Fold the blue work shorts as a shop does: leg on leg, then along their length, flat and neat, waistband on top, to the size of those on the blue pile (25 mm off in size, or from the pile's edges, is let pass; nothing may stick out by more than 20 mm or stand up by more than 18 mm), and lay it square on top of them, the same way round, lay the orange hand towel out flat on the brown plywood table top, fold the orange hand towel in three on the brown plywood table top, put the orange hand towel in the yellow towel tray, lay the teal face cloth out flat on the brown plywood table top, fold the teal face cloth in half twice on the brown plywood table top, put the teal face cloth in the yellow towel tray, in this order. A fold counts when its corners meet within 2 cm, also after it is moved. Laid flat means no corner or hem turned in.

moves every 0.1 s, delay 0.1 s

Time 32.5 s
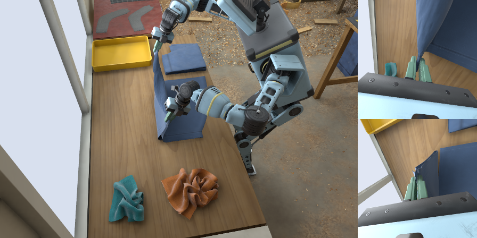C549 R466738583458591493589542516004e529699652 L485764476452587491586549516008e575720438

R518519504500500501500 L512510502499499503500
R520518504 L512509502500499503500
R520518504499500501500 L511509502500500502500
R520518504 L511509501499500502500
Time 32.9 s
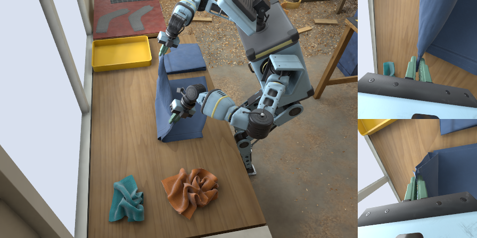C549 R473746585457590493589544516004e529702658 L490769477448585490583553516008e580722436

R520518504 L510508501499499503500
R520517504500501501500 L510508501500499503500
R520517504 L511509501500500502500
R520517503500501501500e502504508 L511509502499500502500
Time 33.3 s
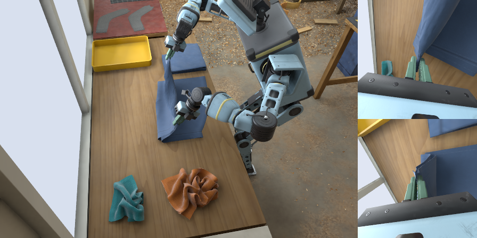C549 R482754586456589492588545515004e530705664 L495772478445583489581556517008e584723434

R519518504500500501500e502503508 L511510502499500503500e509500496
R519518504500500502500e502504508 L511511502
R520518504 L510509501500500502500
R520518504500501501500 L510511501500499502500
